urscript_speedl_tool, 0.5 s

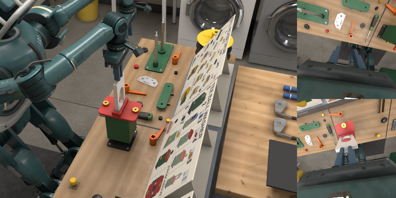R -97 791 938, 0 100 0, -29 0 -96, 13. L -79 839 1256, 0 100 1, -30 1 -96, 39. Base. Camera 1137, 1 69 72, 100 -1 0

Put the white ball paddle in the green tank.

speedl(in_tool([0.001, 0.001, 0.160, 0.02, -0.02, 0.00]), a=5) # right
rq_move(254) # right
speedl(in_tool([0.000, 0.000, 0.000, 0.00, 0.00, 0.00]), a=5) # left
rq_move(164) # left
set_base([0.000, 0.000, 0.000])
